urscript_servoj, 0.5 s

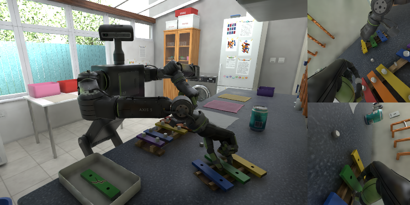R joints 83 32 -82 64 81 -44 -46, 711 -185 27, 51 -23 -83, 40 91 -1, 15, tips 15 25 124, 15 65 125, 7 44 73, -10 40 65, -21 39 58. L joints 94 21 -81 109 56 -88 76, 489 -10 102, 7 -2 -100, -98 18 -7, 3, tips 16 -33 106, 19 -59 109, 7 -45 63, -10 -43 55, -22 -42 51. Torso joints 363. Base. Camera 813 -671 352, -60 75 -28, 79 62 0
servoj([1.4560, 0.5670, -1.4230, 1.1169, 1.4105, -0.7620, -0.8085]) # right
rq_move(216) # right
set_thumb([0.015, 0.025, 0.124]) # right
set_index([0.015, 0.065, 0.125]) # right
set_middle([0.007, 0.044, 0.073]) # right
set_ring([-0.010, 0.040, 0.065]) # right
set_little([-0.021, 0.039, 0.058]) # right
servoj([1.6373, 0.3746, -1.4176, 1.8969, 0.9851, -1.5355, 1.3190]) # left
rq_move(246) # left
set_thumb([0.016, -0.033, 0.106]) # left
set_index([0.019, -0.059, 0.109]) # left
set_middle([0.007, -0.045, 0.063]) # left
set_ring([-0.010, -0.043, 0.055]) # left
set_little([-0.022, -0.042, 0.051]) # left
set_torso([0.363])
set_base([0.000, 0.000, 0.0000])

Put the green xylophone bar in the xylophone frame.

servoj([1.5208, 0.5895, -1.3911, 1.1639, 1.4317, -0.8500, -0.8012]) # right
rq_move(255) # right
set_thumb([0.017, 0.046, 0.118]) # right
set_index([0.019, 0.045, 0.118]) # right
set_middle([0.007, 0.044, 0.067]) # right
set_ring([-0.010, 0.040, 0.059]) # right
set_little([-0.020, 0.040, 0.054]) # right
servoj([1.6377, 0.3747, -1.4175, 1.8980, 0.9851, -1.5362, 1.3198]) # left
rq_move(255) # left
set_thumb([0.017, -0.039, 0.104]) # left
set_index([0.020, -0.052, 0.105]) # left
set_base([0.000, 0.000, -0.0001])
